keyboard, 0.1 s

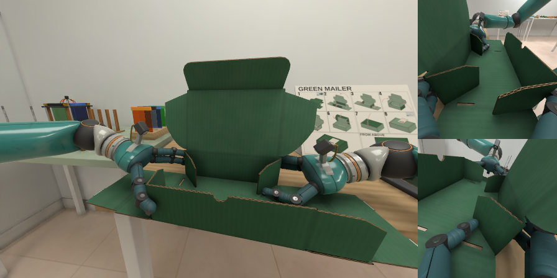R 131 184 285, -93 32 17, 4 -38 93, 42, tips 0 -24 143, 12 39 147, -12 31 146. L -64 166 275, 91 36 -19, -22 3 -98, 126, tips 0 96 130, 12 -89 136, -12 -86 139. Base. Head 7 16. Camera 986, 0 27 96, 100 0 0

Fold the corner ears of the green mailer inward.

R> d1 r4 w1 z3
